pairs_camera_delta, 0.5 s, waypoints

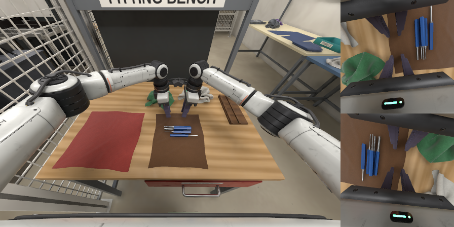R 77 -4 638, -14 65 74, -1 -75 66, 25. L -11 -3 639, 14 65 74, 0 75 -66, 26. Base. Head 0 49. Camera 1369, 0 -66 -75

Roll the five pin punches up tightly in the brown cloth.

R: position x=+0 y=+11 z=+12 rotation rx=+0.0 ry=+0.1 rz=+0.0 | L: position x=-1 y=+11 z=+13 rotation rx=+0.0 ry=-0.2 rz=+0.0 | base forward=+0 left=+0 turn_left=+0.0 | head pan=+0.0 tilt=-0.1
